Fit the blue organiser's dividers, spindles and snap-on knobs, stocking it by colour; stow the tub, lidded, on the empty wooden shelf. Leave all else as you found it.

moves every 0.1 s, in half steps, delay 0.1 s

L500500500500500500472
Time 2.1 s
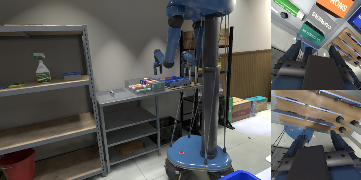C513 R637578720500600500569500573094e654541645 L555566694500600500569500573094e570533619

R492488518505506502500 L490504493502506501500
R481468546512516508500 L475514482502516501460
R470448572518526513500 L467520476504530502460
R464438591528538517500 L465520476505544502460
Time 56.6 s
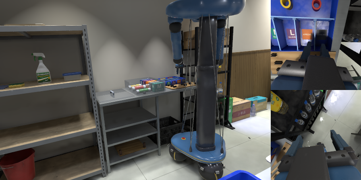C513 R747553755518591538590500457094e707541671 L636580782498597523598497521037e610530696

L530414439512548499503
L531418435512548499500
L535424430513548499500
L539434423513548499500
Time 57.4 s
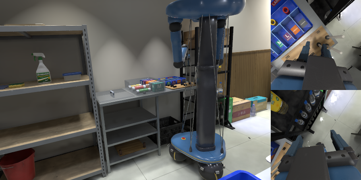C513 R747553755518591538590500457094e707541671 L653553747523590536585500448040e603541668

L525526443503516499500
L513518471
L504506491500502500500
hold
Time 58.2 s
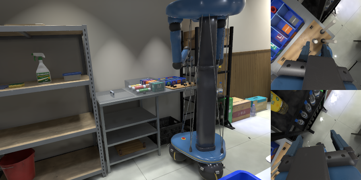C513 R747553755518591538590500457094e707541671 L657560741526590536581500441040e600542662

L513544519
L511536514
L508522508
L503510503
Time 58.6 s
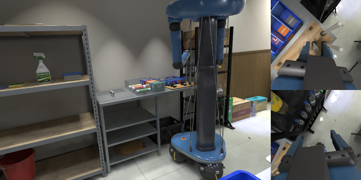C513 R747553755518591538590500457094e707541671 L660568745526590535581500441040e601541662

L500502500
hold
L498498499500498500460
L500500500
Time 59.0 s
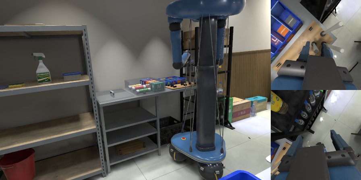C513 R747553755518591538590500457094e707541671 L660569745526590535581500442040e601541663

hold
hold
hold
hold
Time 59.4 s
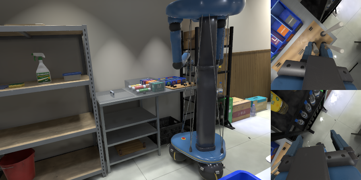C513 R747553755518591538590500457094e707541671 L660569745526590535582500442020e601541663

hold
hold
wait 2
L500478500
L499456502
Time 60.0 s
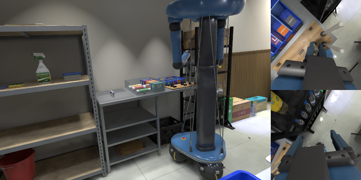C513 R747553755518591538590500457094e707541671 L660569745525590535582500442017e601541663

L496446509
L490448522503498499500
L479452552509494495500
L467458579512488492500
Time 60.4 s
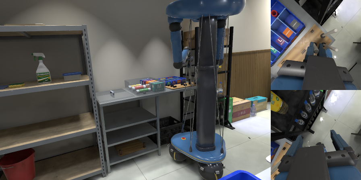C513 R747553755518591538590500457094e707541671 L658557749526589537582500443017e603541667

L461466597515484491500
L459476602517484490500
L458482604517482492500
L458486604515482496500
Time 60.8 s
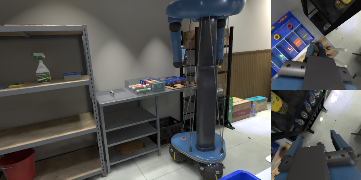C513 R747553755518591538590500457094e707541671 L649551770527582550588500453017e604539675

L456490603510482498500
L454494602504482500500
L453500600497482501500
L452504599490482502500
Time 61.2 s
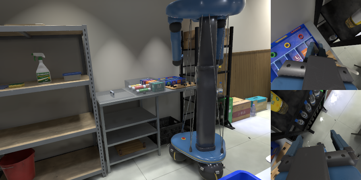C513 R747553755518591538590500457094e707541671 L639549793521579557594501465017e605535687

L447510595483482503500
L445518589478480505500
L447530579480482506500
L452540564485486504500
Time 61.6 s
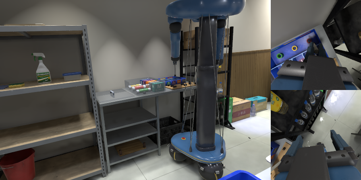C513 R747553755518591538590500457094e707541671 L628552813511587548598500479017e606524707

L468548538490490502500
L484546517
L496528505
L501510498498500499500
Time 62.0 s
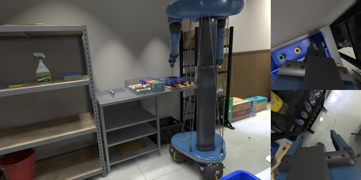C513 R747553755518591538590500457094e707541671 L621562821507590543599500484017e605516717

hold
hold
hold
L501504498
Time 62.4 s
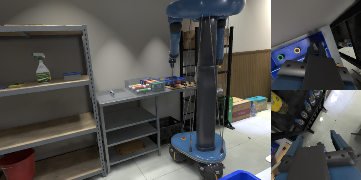C513 R747553755518591538590500457094e707541671 L621563821507590542599499484017e605516717

L501508498
L501510498
L501508498
L499510497
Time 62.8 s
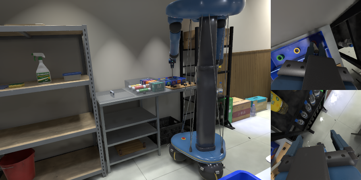C513 R747553755518591538590500457094e707541671 L622564821507590542599499484017e605516717

L498510499
L500510500
L501510498
hold
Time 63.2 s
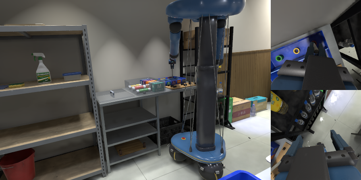C513 R747553755518591538590500457094e707541671 L622567821507590542599499484017e605516717

hold
hold
L500506500
L500512500
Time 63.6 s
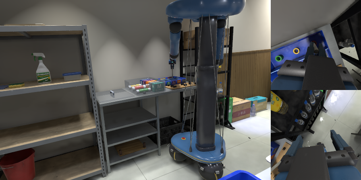C513 R747553755518591538590500457094e707541671 L622567820507590542599499484017e605517716

L500514500
L501512498502500501517
L501508498
hold
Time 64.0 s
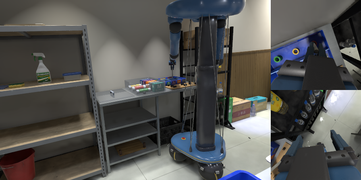C513 R747553755518591538590500457094e707541671 L622571820507590543599500484017e605517716

hold
hold
hold
hold
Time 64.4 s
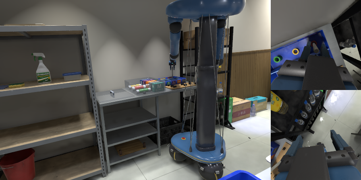C513 R747553755518591538590500457094e707541671 L622571820507590543599500484034e605517716

hold
L498470486
L495440472
L494428464
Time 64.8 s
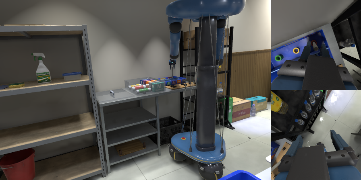C513 R747553755518591538590500457094e707541671 L621566818507590543599500484034e605518715

L501430459500500500503
L522440446
L546456431498504499500
L563476417495514502500
